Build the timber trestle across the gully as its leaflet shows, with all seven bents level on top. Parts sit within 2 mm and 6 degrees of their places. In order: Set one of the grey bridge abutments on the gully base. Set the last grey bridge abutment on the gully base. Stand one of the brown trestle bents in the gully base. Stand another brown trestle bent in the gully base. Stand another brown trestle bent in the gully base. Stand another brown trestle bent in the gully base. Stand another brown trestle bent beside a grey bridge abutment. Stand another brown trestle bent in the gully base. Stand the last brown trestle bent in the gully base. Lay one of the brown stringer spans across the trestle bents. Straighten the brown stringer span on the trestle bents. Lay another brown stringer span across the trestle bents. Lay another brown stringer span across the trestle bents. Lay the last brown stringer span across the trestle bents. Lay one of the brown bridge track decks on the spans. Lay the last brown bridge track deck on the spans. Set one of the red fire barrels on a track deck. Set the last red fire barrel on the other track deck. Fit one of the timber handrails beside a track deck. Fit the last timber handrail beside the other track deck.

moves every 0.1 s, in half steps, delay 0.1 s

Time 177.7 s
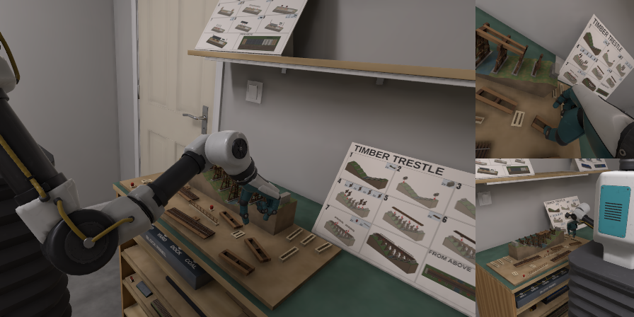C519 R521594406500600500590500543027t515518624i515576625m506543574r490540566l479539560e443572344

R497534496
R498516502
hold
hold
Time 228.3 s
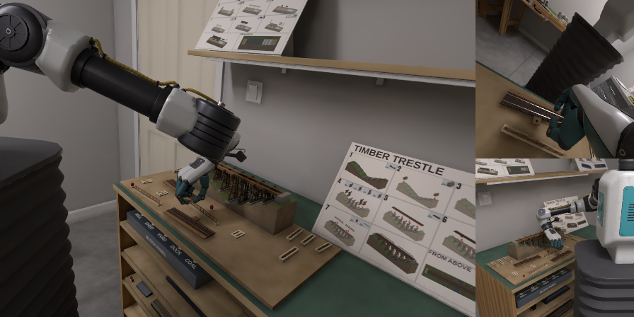C519 R476601431492599493423489436004t518533606i518561608m506544574r490540566l479539560e488530380

R503522483500492498500
R499514496
hold
R498498500
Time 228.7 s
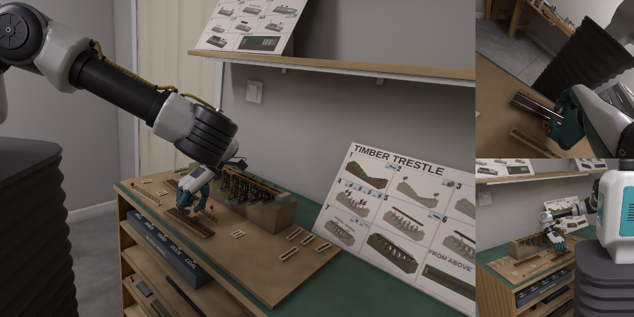C519 R477606428493599493427490432004t518533606i518561608m506544574r490540566l479539560e487533378

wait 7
R500496500
hold
hold
R498498498
hold
hold
hold
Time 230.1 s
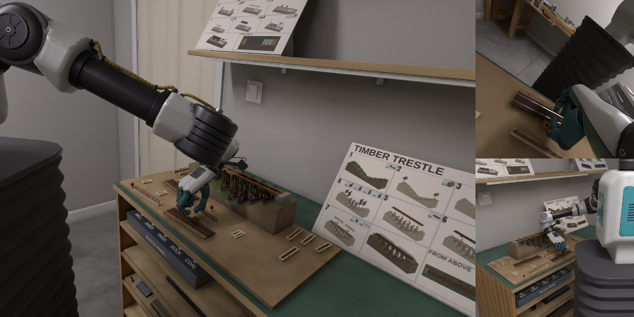C519 R477606428493599492427490432004t518533606i518561608m506544574r490540566l479539560e487533378

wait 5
R500508502
R500518502
R498524500
R498520500
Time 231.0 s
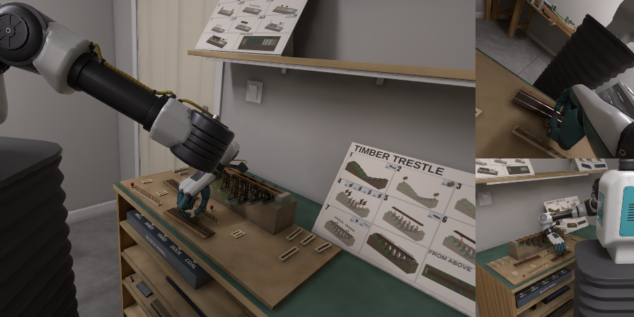C519 R478608428493599492427490432004t518533606i518561608m506544574r490540566l479539560e486536378

R498510500500500500500
R496502501
hold
hold
hold
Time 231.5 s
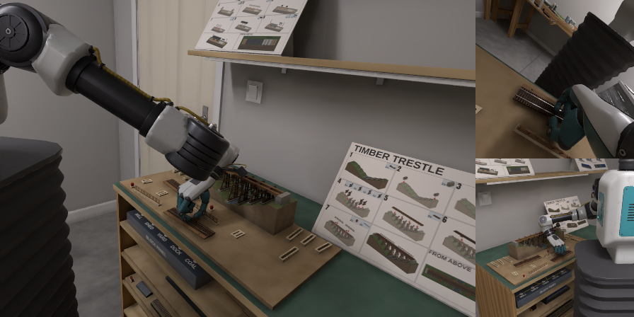C519 R477611428493599492427490432004t518533606i518561608m506544574r490540566l479539560e484540378

R498498498
R498500498
hold
R498500500
R498500500
Rt500505500i501495500
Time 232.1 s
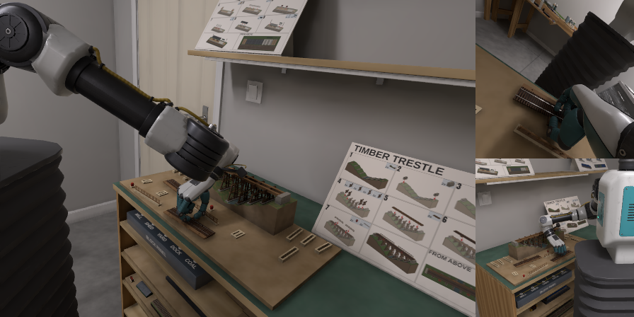C519 R477611428493599492427490432004t518533606i518561608m506544574r490540566l479539560e484540378

hold
Ri500495500
Ri500495500
Ri500495500
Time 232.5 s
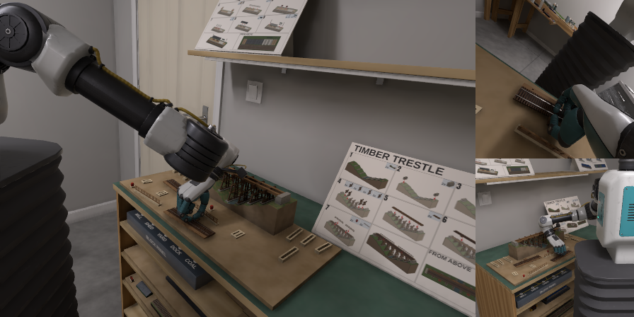C519 R477611428493599492427490432000t518538606i519556608m506544574r490540566l479539560e483541378

Rt500501500
R498500500t500503500
Rt500504500
Rt500504500
R498498500t500501499i500497499l500500499
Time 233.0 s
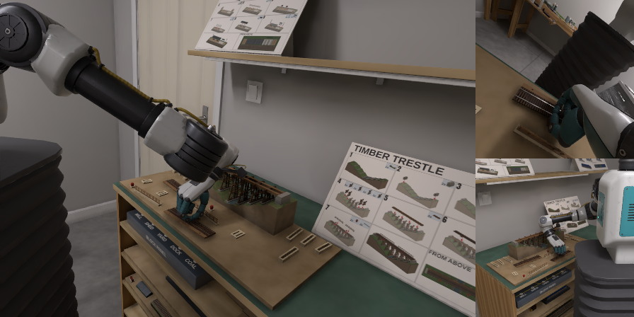C519 R477611428493599492427490432000t518540607i519552608m506544574r490540566l479539560e483541378

Rt501503497i501495497m500500497r500500497l500500497
Rt501504497i501494497l501500497
Rt501505497m500500497r500500497
Rm500500497r500500497l501501497
Rm500500497
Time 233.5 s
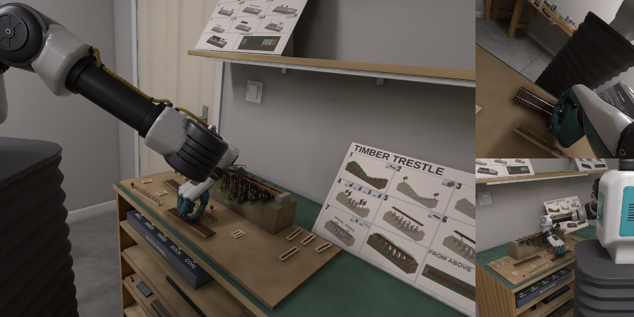C519 R477611428493599492427490432000t518539606i519551608m507544571r490540563l479539557e483541378

Rm500500497r500500497l500500498
Rm500500497r500501497l500500498
hold
Rm500500497r500501498l500501498
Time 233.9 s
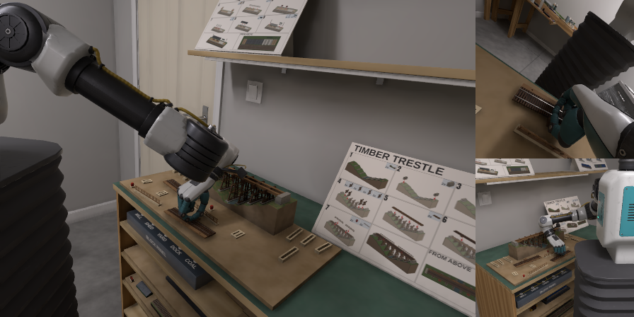C519 R477611428493599492427490432000t518539606i519551608m507544567r490541559l479540554e483541378

hold
R498492500m500500497r500501498l500501498
R498484500
R498474500
R498466500m500501500r499501499
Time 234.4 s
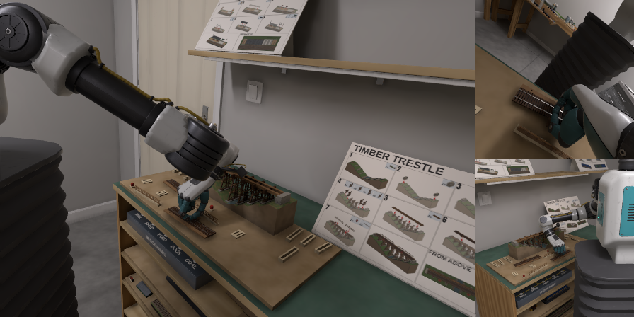C519 R477610428493599492427490433000t518539606i519551608m507544563r490542556l478541551e484539378

R498460500
R498460500
R498472500
hold
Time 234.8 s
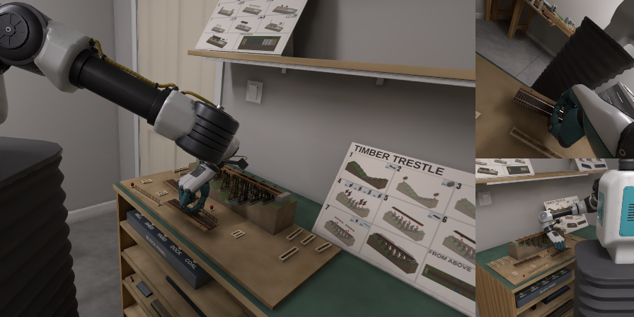C519 R477604428493599492427490432000t518539606i519551608m507545563r490542556l478541551e488530378

hold
hold
R499492508500506500500
R501488520500514500500
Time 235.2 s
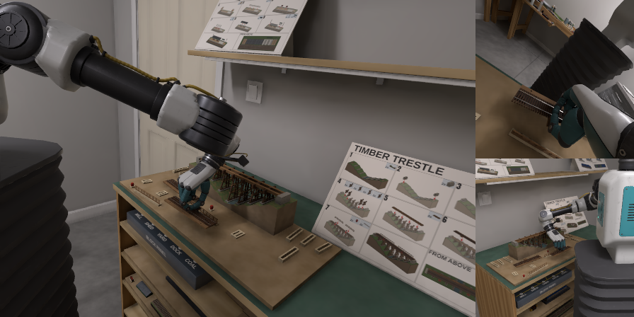C519 R477603428493599492427490433000t518539606i519551608m507545563r490542556l478541551e489528379

R504482536500524500500
R506478550500534500500
R507474558500540498500
R508470562500542498500
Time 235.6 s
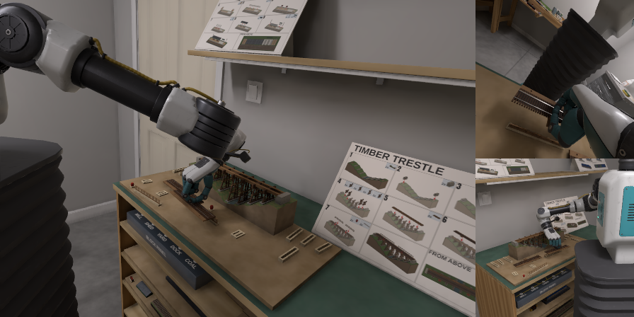C519 R478600436492599494416489447000t518539606i519551608m507545563r490542556l478541551e488530381

R506468562500542500500
R506466562500542500500
R506462562500544498500
R504456562500544498500
